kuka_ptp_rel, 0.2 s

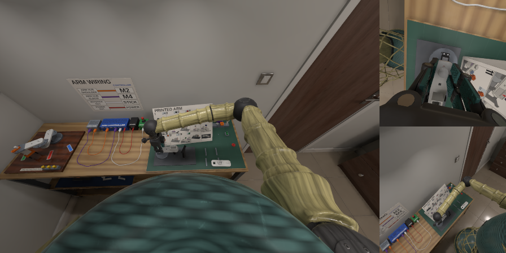R joints 76 5 75 101 73 78 10, 522 236 106, -1 -1 -100, 100 1 -1, 31. Torso joints 843. Head 4 52. Camera 125 5 883, 61 4 -79, 7 -100 0

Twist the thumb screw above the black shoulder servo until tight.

PTP_REL {A1 1.86, A2 -0.42, A3 -1.81, A4 0.14, A5 1.19, A6 -2.22, A7 -22.12}
